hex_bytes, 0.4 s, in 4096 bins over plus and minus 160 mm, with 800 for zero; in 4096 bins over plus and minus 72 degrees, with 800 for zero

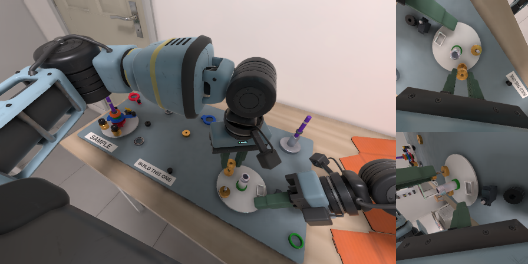R 138 364 126, -77 63 10, 63 77 -8, 0. L 82 341 216, 0 100 0, -100 0 -10, 25. Base. Head 22 47. Camera 409, 0 73 68, 100 0 0

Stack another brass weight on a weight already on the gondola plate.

800800800800800800FEF8068008CE800800800D90800800800800800
